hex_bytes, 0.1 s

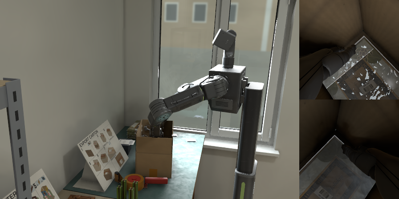R 50 842 1759, -6 76 -64, 7 64 76, 33, tips 58 73 73, 27 115 86, 5 122 92, -19 116 87, -40 98 76. L 39 842 1633, 5 76 64, 7 -65 76, 33, tips 57 -73 72, 28 -115 87, 5 -124 92, -18 -116 87, -40 -98 76. Base. Camera 1714, 1 26 96, 100 -2 0

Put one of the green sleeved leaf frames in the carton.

80074C7558008008009098008008008008008008008008008008008008008008008048B87568008008008FB800800800800800800800800800800800800800800800800800800
